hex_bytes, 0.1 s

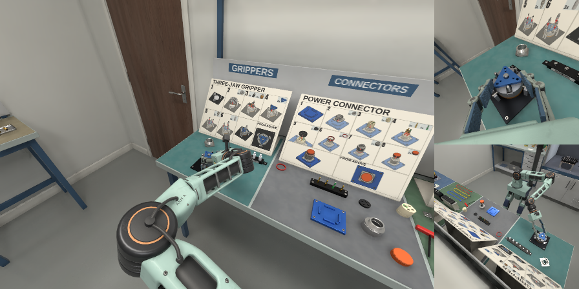R -28 523 620, -40 54 74, 87 -2 49, 71. Base. Camera 605, 0 59 81, 100 0 0

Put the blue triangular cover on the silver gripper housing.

7EE80180C8008008008E6800800800
